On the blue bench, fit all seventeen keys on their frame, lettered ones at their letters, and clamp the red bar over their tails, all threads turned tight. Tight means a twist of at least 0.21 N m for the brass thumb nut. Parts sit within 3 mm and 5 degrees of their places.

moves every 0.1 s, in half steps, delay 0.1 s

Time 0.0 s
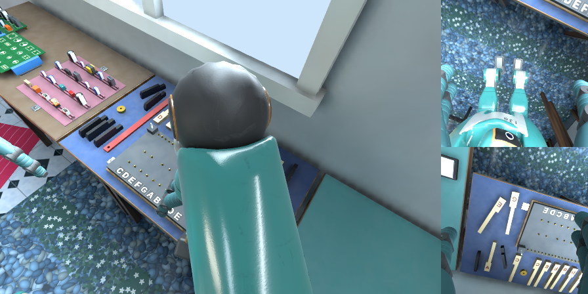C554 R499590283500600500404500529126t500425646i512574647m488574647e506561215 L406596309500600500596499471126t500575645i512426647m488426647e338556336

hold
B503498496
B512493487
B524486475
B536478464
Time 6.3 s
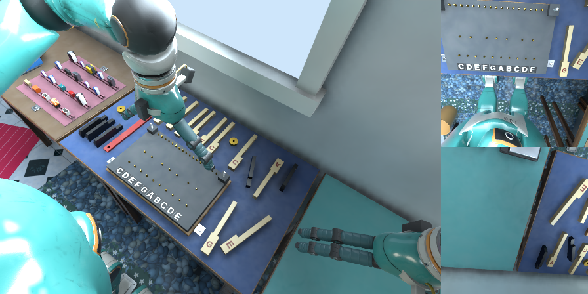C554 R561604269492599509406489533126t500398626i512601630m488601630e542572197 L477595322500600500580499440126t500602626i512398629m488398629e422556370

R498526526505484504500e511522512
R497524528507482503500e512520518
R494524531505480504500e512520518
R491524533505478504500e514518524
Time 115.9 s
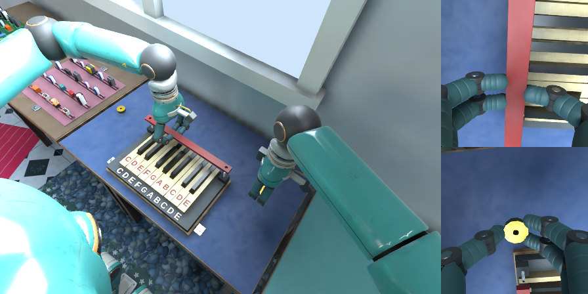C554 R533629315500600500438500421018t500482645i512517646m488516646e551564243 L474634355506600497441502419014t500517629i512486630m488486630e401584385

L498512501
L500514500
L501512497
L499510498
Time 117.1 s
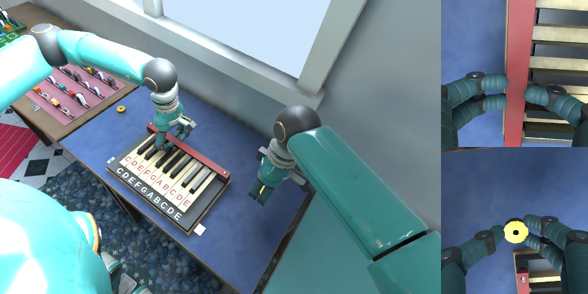C554 R533629315500600500438500421018t500482645i512517646m488516646e551564243 L474642355506600497441502419014t500517629i512486630m488486630e401589385

hold
R488500508500492500500 Lt500493497i500507496m500506497
R473502518500482500500 L498500501t500500501i500501500m500501500
R450502536498466501500 L498498501t500502500i500499500m500499500
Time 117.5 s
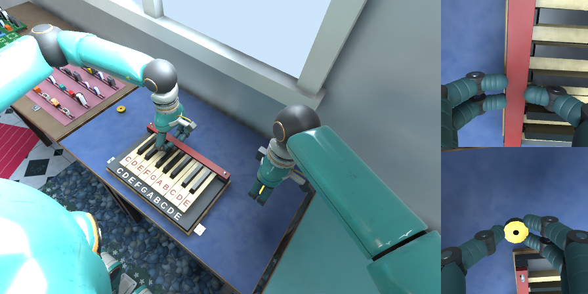C554 R532629315500600500440500420018t500482645i512517646m488517646e551564244 L474642355506600497441502419014t500517629i512486630m488486630e401589385

R430504550498454501500 L500494500t500503500i500498500m500498500
R420504556499448498500 L501486502t500504500i500497499m500497500
R423502554499448498500e479502584 L499478503502498499500t500499499i500500499m500500499
R443500541498462501500e480500564 L490470507502484499500t500506500i500491500m500491500
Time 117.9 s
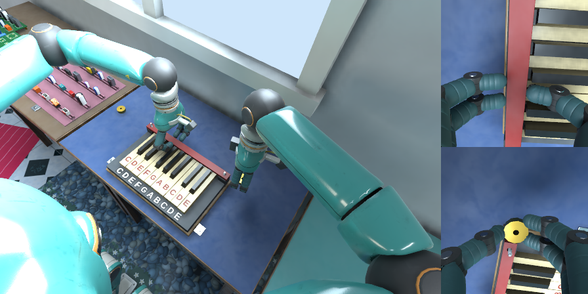C554 R518630325501600498468499405018t500482645i512517646m488517646e549566258 L474641355506600497441502419020t500521629i512484630m488484630e401588385

R465500523499476503500e485500539 L480464513500466500500
R483500511 L468468524499442503500
L456478535499420503500
R500500500502500499500 L447486540501406502500
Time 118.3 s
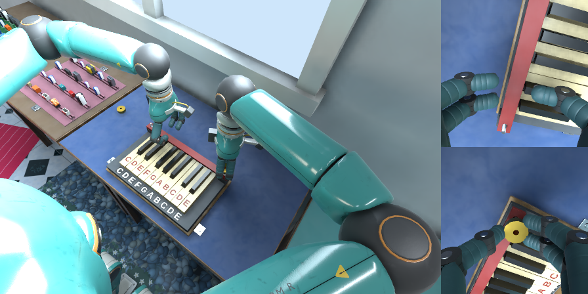C554 R509630331500600498488498401018t500482645i512517646m488517646e546566268 L470634358506600499464502407033t500526629i512476631m488476631e396584387

L442492543501398502500
R500500500500500500500 L444496545498396501500
L444500545498396501500e442484503
L442504543499396503500
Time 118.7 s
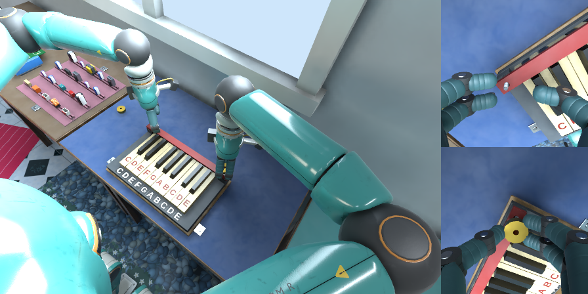C554 R509630331501600498488498401018t500482645i512517646m488517646e546566268 L458632368504600503537501407035t500527629i512475631m488475631e384582389

L444506542498396501500
L444510545498396501500
L444512545498398501500
L445516544498398501500
